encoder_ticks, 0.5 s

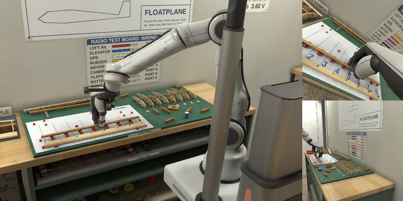R joints -47 3 121 -58 43 70, 479 334 48, 0 2 -100, 100 -2 0, 6, tips 21 51 177, 34 78 178, 9 79 178, -15 61 80, -31 60 72. Torso joints 427. Camera -654 720 669, 80 -45 -40, -47 -88 4
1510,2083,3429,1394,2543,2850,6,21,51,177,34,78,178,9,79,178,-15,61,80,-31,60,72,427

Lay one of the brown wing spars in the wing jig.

1518,2089,3435,1398,2523,2860,0,22,60,175,33,74,177,9,75,177,-15,62,79,-31,60,72,427
